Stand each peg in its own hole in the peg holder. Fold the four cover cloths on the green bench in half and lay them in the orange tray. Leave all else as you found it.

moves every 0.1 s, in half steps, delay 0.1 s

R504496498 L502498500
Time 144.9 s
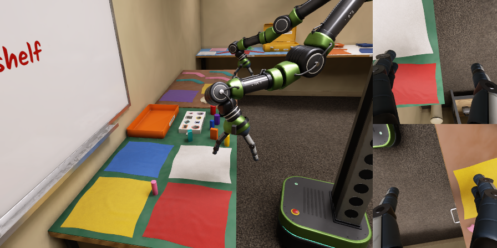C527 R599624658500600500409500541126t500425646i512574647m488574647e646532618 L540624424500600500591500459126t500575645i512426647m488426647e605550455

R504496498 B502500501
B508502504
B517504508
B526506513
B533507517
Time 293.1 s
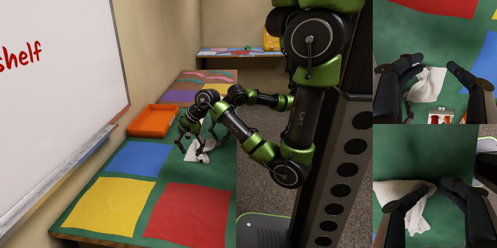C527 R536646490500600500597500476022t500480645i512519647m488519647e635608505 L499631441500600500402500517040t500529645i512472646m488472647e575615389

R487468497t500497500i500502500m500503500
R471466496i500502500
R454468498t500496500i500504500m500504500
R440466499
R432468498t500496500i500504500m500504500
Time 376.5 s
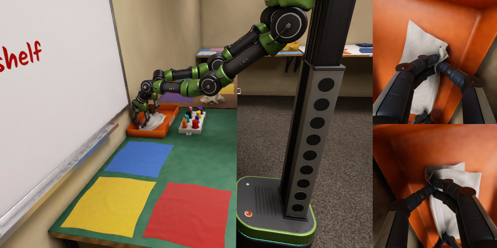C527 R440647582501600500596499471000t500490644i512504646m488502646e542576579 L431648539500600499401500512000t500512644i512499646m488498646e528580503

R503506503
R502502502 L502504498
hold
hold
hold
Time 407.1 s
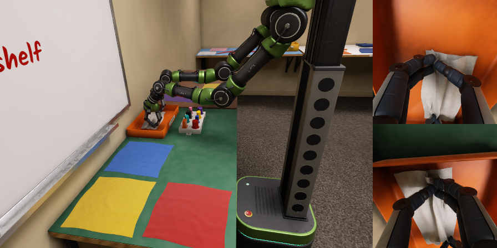C527 R449649590500600500598500482000t500494646i512506647m488505647e553588583 L446650541500600500401500514000t500508643i512493645m488492645e542594500

hold
R502502500 L504502499
hold
R504502499 L503502497
R504500499t500507496i500495497m500495497 Li500501500m500501500
R504496499t500501498i500501499m500501498 L502496498t500502501i500498501m500498501
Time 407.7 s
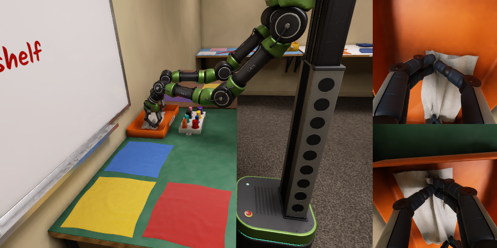C527 R449650590500600500598500482000t500494646i512506647m488505647e553588583 L447650541500600500401500514000t500508643i512493645m488492645e542594500

Rt500493499i500507500m500507499 L502494500t500507502i500494501m500494501
Rt500490500i500509500m500509500 Lt500508502i500493501m500493501
R504496499m500509501 Lm500495501
Rm500505500
Rm500502500
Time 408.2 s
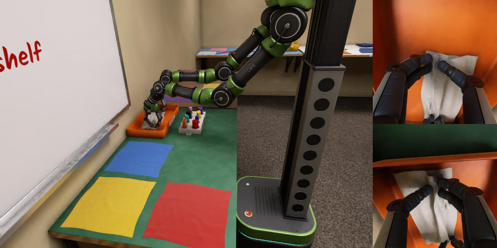C527 R449649590500600500598500482011t500486645i512513646m488513646e553588583 L447650541500600500401500514012t500515645i512486646m488486646e542594500

R502498500
Rt500498500i500502500m500502500 L504500499t500502500i500498500m500498500
R502500500 L504502499
R504500499t500497500i500503500m500503500 Lt500504500i500497500m500496500
L504502499m500497500
R506502499 L504502499t500502500
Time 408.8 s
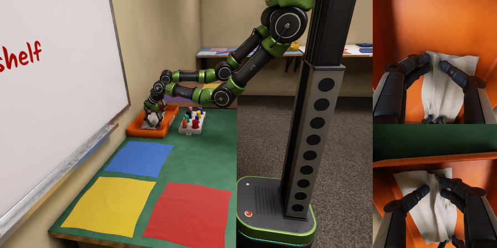C527 R449649590500600500598500482018t500482646i512517646m488517646e553588583 L447650541500600500401500514017t500518645i512483646m488484647e542594500

L504504499
R504502499t500498500i500502500m500502500 Lt500502500i500498500m500498500
R504502499 L503502497
Rm500502500 Li500498500m500497500
R504502499 L503502497
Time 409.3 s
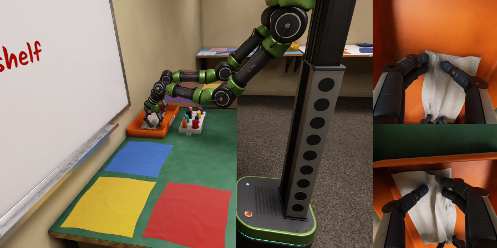C527 R450650590500600500598500482023t500480646i512519646m488519646e553589583 L447651541500600500401500514022t500520645i512481646m488481646e542594499

R502502500t500498500i500503500m500503500 Lt500504500i500497500m500496500
R504502499m500502500 L504502499i500496500m500496500
L506500499t500505501m500496500
R504502499 L504500499
Rt500499500m500502501
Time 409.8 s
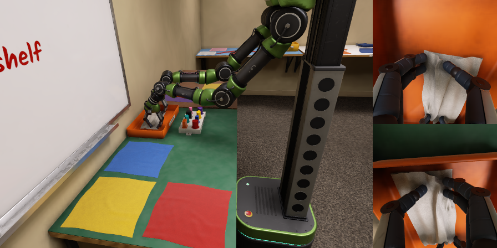C527 R450651589500600500598500482026t500478646i512521646m488521646e554589583 L447651541500600500401500514029t500523645i512478646m488477646e543595499

Ri500501501 L502502500t500497499i500503499m500503499
Lt500493498i500506499m500506499
Rt500499500i500502501
Rt500499500m500503501
Lm500502500
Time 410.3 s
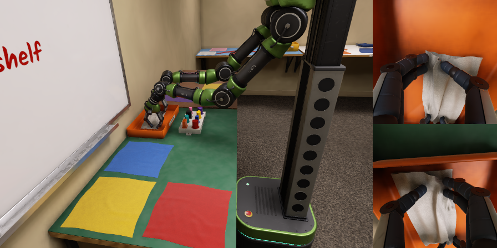C527 R450651589500600500598500482027t500477645i512521646m488521646e554589583 L448651541500600500401500514020t500518644i512482645m488481645e543595499

hold
Lt500501501i500500501m500500501
R502500500i500503501m500504501 Lt500502501i500499501
R502496500 L500494498i500498501m500498501
R502490500t500498500i500505501m500506501 L500488498t500505501i500495500m500496500
R500480500500502500500i500505500m500505500 L498478498500502500500t500507501i500493500m500494500
R498472498t500496500i500505500m500505500 L496472501i500495500m500495500
R496470499500504502500i500502499m500501499 L494472501500502500500t500506501i500494501m500494501
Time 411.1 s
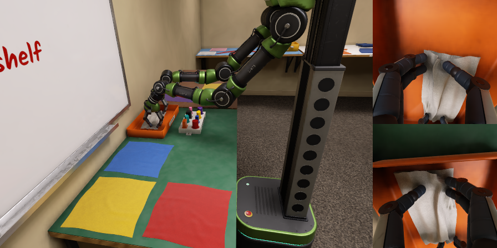C527 R450649590501600500598499482035t500475646i512526647m488527647e554589583 L447649540500600500401500515029t500523645i512478646m488478646e543595499

R494478499t500496500i500502500m500502500 L490478502t500505501i500495501m500495501
R494488499t500497500 L488488503t500505500i500495500m500495500
R492494500t500496500i500503500m500503500 L486494503
R492496500500502500500i500503500 L484498501t500505500i500495500m500495500
R492496500t500497500i500503500m500503500 L486498501
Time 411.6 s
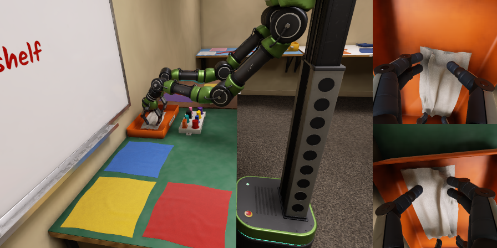C527 R448646589500600500598500480043t500469646i512529647m488530647e552588583 L445646541500600500401500515042t500530645i512471646m488471646e540593500

R492498500t500497500i500504500m500503500 L484498501t500505500i500494500m500494500
R494498499t500497500m500504500 L484496503i500496500m500496500
R492498500t500496500i500504500m500504500 L484498503t500505500i500495500m500495500
R492498500500502500500i500503500 L486500501
R494506499t500497500i500503500m500503500 L490506500500500500500t500504500i500496500m500496500
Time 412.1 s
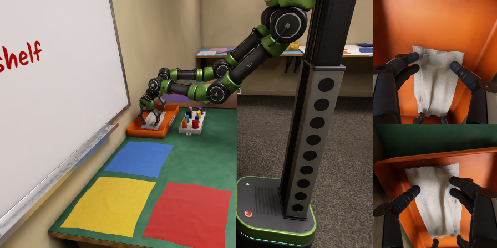C527 R446646589500600500598500479052t500465646i512534647m488534647e550585583 L441646542500600500401500515056t500537646i512464647m488465647e537590501

R498512498 L494512499t500502500
R500518500500500498500 L498518500500500498500
R500516500 L500516500
hold
L502504500
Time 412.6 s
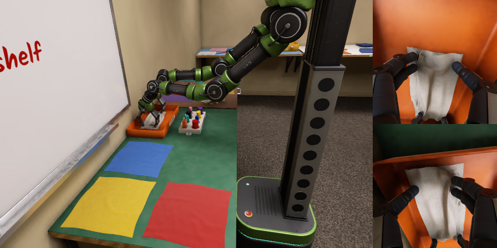C527 R445649589501600500598499479057t500463646i512536647m488536647e548583583 L439649542501600500401501515061t500539646i512462647m488462647e535587502

R504500499
hold
hold
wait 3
R502500500 L502502500
R502502500 L502504500
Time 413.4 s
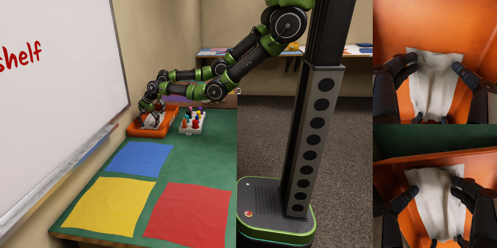C527 R445649589501600500598499479057t500463646i512536647m488536647e548583583 L439650542501600500401501515061t500539646i512462647m488462647e535587502

R504504499 L502506500
R504506499 L502504500
R504506499 L502504498
R502506500 L503506497
R502504500
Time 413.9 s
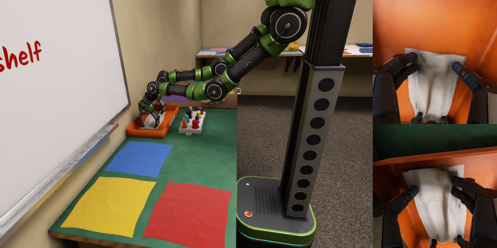C527 R445650589501600500598499479057t500463646i512536647m488536647e548582583 L439651542501600500401501515061t500539646i512461647m488461647e534587502

Lt500501500
hold
R504504499t500497500i500503500m500502500 Lt500503500i500498500m500498500
R506504499 Li500497500m500497500
R508504498t500495500i500505500m500505500 L506506499t500506500i500495500m500495500
Rt500495500i500505500 Lt500506500i500495500m500495500
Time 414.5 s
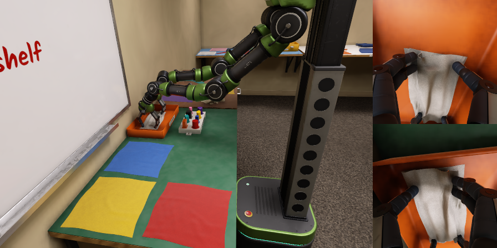C527 R445651589501600500598499479058t500462645i512537647m488537647e547582583 L439651542501600500401501515063t500540645i512461646m488461646e534587502

R510504498t500493500i500507500m500507500 L508504498t500508500i500493500m500493500
Rt500493500i500507500m500507500 L507504496t500507500i500493500m500493500
R510504498t500493500i500508500m500508500 Lt500509500i500492500m500492500
R510504498t500495500i500507500m500507500 L505504497m500494500
Rt500494500i500508500m500508500 L506504499t500507500i500497500m500493500
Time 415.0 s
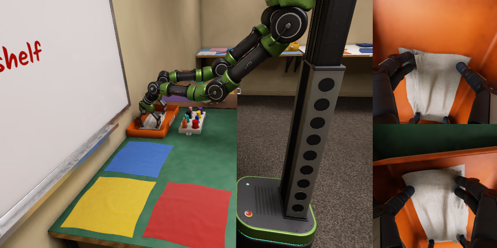C527 R446651589501600500598499479072t500454645i512543646m488543646e548583583 L440651542501600500401501515078t500548645i512453646m488453646e535588502

R508504500i500508500 L508504498t500505500i500500501m500497500
R508504500t500493500i500510500m500508500 Lt500505500i500498500m500496500
R510504500t500494499 Lm500498500
R510504498i500509500m500507500 L505506497t500504500i500495500
R510504498t500501500i500502500m500502500 L507504496m500500501
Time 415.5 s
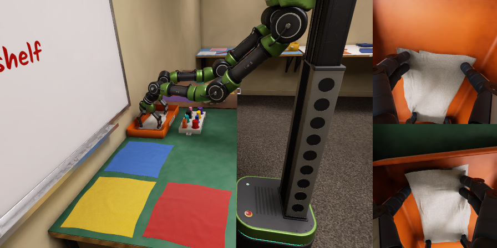C527 R447651589501600500598499479088t500447645i512552646m488551646e549585583 L441651542501600500401501515090t500555645i512450646m488447646e536588502

R508506498t500506501i500494501m500495501 Lm500500501
Rt500503500i500496500m500496500 Lt500501500m500500501
Rt500503500 Lt500497500i500502500m500501500
Rt500506500i500495500m500495500 Lt500492501i500506501m500504500
Rt500499500i500497500m500498500 Lt500491501i500508501m500505500
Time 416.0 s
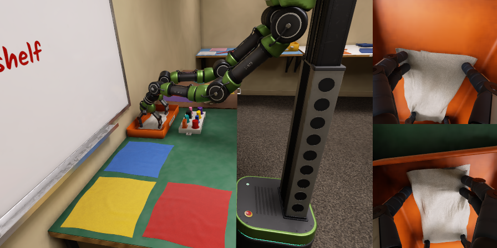C527 R448651589501600499598498479085t500450645i512552646m488551646e550585583 L441651541501600500401501515093t500557645i512446647m488448647e536589501

R504504501i500496501m500498501 L504506499t500492501i500506500m500505500
L504506499t500495500
Li500503500m500502500
Lm500502500
Li500502500
R502504500 Lt500499500
R504500499i500497500 L506502499t500501500i500499500m500499500
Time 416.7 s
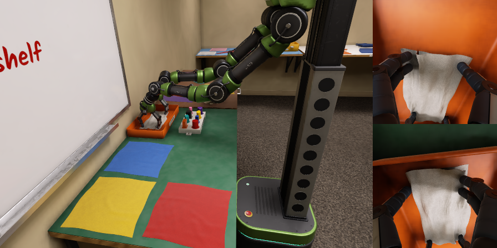C527 R448651589502600499598498479084t500449645i512550647m488549647e550585583 L441651541501600500401501515079t500549646i512453647m488453647e536589501

R504492499 L506494499t500502500i500497500m500497500
R506482499503500503500 L508484498t500503500i500495500m500496500
R505470497503502503500t500501500i500499500 L507474496500498500500t500501500i500498500m500498500
R509462494 L507464496
R513456493500502502500t500502500i500499500 L511458495
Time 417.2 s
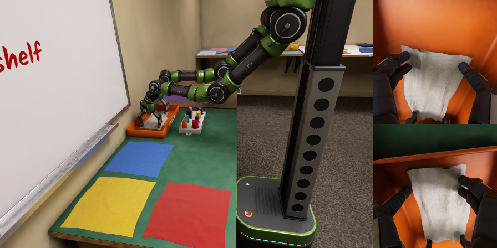C527 R448648589501600500598500478082t500449645i512548647m488549647e552587583 L442649541501600500401501515084t500551646i512450647m488451647e537590501

R521452491500502502500t500505500i500496500m500497500 L517452492500498500500t500496500i500503500m500503500
R528446490500504502500t500506500i500495500m500496500 L522446489500498500500t500495500i500505500m500504500
R538442486500506500500t500506500i500495500m500496500 L529442483500496500500t500495500m500504500
R547440481500506500500t500505500i500495500m500490500 L536440480t500490500i500510500m500510500
R559442479500506500500t500505500i500495500m500496500 L548442475t500497500i500502500m500502500
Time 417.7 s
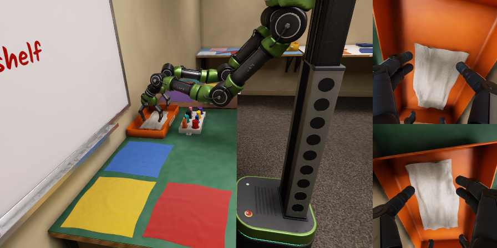C527 R453638586499600501597501476071t500456645i512543647m488545647e556591581 L445638539500600500401500513075t500546646i512455647m488454647e540593500

R568448475500506500500t500505500i500495500m500491499 L558448473500498500500t500499500i500501500m500501500
R576454473500508498500t500505500i500495500m500495499 L565454469t500495500i500505500m500505500
R576462475500508498500t500505500i500495500m500495500 L565462469500496498500t500489500i500512500m500512500
R563472480t500505500i500495500m500495500 L556470473t500497500i500502500m500503500
R544482486500504498500t500505500i500495500m500495500 L539480481t500496499i500503499m500503499
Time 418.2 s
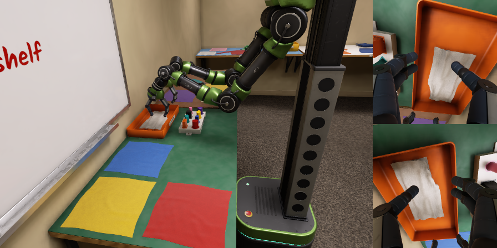C527 R467628581499600501596501471056t500463645i512536647m488536646e566598579 L457628533500600500401500511055t500536646i512465647m488464647e548599496

R523490493t500501500i500499500m500499500 Lt500496500i500504500m500505500
Rt500504500i500497500m500497500 L509496496t500495500i500504500m500504500
Rt500501500i500499500m500499500 Lt500499500i500501500m500501500
Rt500504500i500497500m500497500 Lt500498500i500501500m500501500
Rt500501500i500499500m500499500 Lt500495499i500504499m500504499
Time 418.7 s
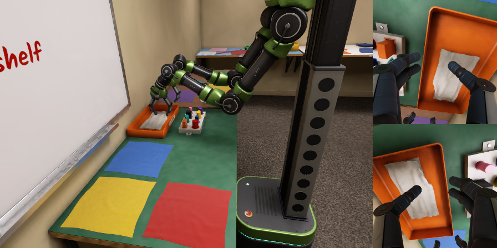C527 R471626580500600500595500470047t500467645i512532647m488531646e569601579 L461627532501600500401501510049t500533645i512467647m488467647e551601495

Ri500499500 Lt500499500i500501500m500501500
Ri500499500 Li500501500m500501500 B500504500
B500512500
B500524501
B500535501
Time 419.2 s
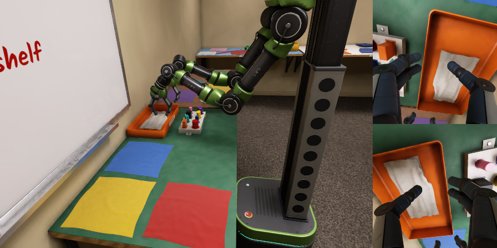C527 R470626578500600500595500470045t500469645i512531647m488531646e568601577 L460627530501600500401501510045t500531645i512469646m488469646e551601493

B500545502
B499553502
B499560502
B499565502
B500569502
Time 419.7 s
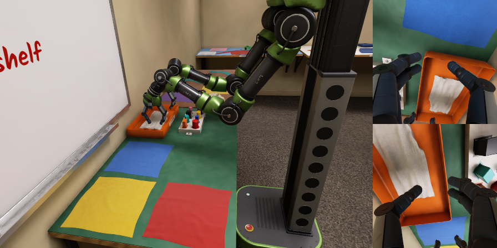C527 R465626551500600500595500470045t500469645i512531647m488531646e563600553 L455627503501600500400501510045t500531645i512469646m488469646e546601469

B500571502
R502500498 B500571502
B499569503
B499566503
B499561502
